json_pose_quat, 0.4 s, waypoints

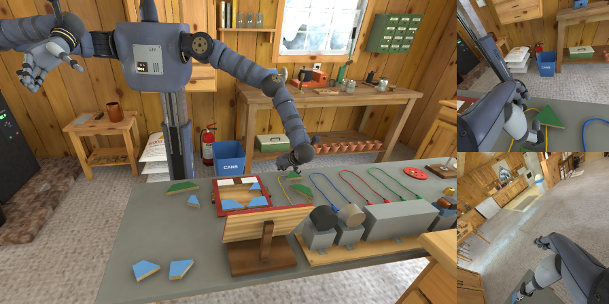R 530 -55 1310, 53 67 -52, 71 -69 -17, 96, tips 15 -12 123, 21 106 124, 4 106 125, -13 107 122, -28 104 102. L 194 645 857, -30 29 -91, 69 73 0, 30, tips 16 -16 107, 16 -79 108, 6 -43 74, -10 -40 66, -21 -39 59. Base. Camera 1040 457 1428, -85 -10 -51, -13 99 2
{"right": {"position": [0.530, -0.055, 1.310], "rotation": [0.257, -0.817, -0.301, -0.419], "gripper": 0.096, "thumb": [0.015, -0.012, 0.123], "index": [0.021, 0.106, 0.124], "middle": [0.004, 0.106, 0.125], "ring": [-0.013, 0.107, 0.122], "little": [-0.028, 0.104, 0.102]}, "left": {"position": [0.194, 0.645, 0.857], "rotation": [0.199, -0.361, -0.908, -0.079], "gripper": 0.030, "thumb": [0.016, -0.016, 0.107], "index": [0.016, -0.079, 0.108], "middle": [0.006, -0.043, 0.074], "ring": [-0.010, -0.040, 0.066], "little": [-0.021, -0.039, 0.059]}, "base": [0.000, 0.000, 0.000]}

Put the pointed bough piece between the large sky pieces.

{"right": {"rotation": [0.257, -0.817, -0.302, -0.419]}, "left": {"position": [0.174, 0.672, 0.837], "rotation": [0.168, -0.571, -0.795, -0.122], "gripper": 0.031, "thumb": [0.016, -0.016, 0.108], "middle": [0.006, -0.044, 0.073], "little": [-0.021, -0.039, 0.060]}}
